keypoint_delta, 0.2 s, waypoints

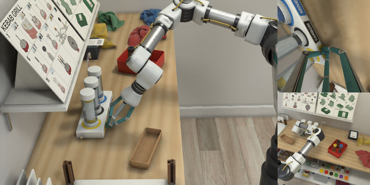R -177 1020 1342, -63 78 -4, 44 31 -84, 10, tips 0 9 197, 4 -7 198, 15 6 194. Base. Camera 1042, -3 54 84, 100 5 0

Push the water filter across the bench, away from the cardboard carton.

R452501513502500494493495510t500497501i490504499m488492503 B501500500
